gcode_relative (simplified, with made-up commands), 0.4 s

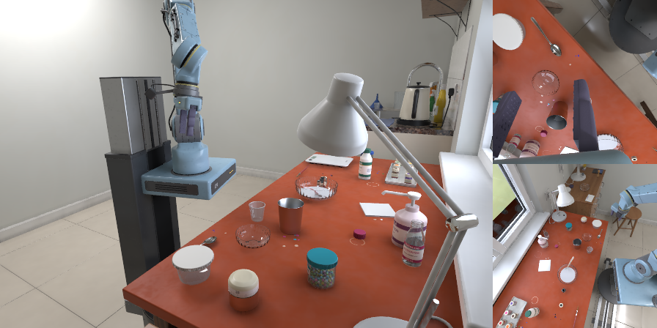R 207 -311 316, -11 -16 -98, -69 72 -4, 58. Base. Camera 603 -1033 446, -27 92 -28, 96 28 -2

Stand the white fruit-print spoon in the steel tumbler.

G91 G1 X65.7 Y41.5 Z-16.0 A13.5 B-7.1 C-26.2 S58.0
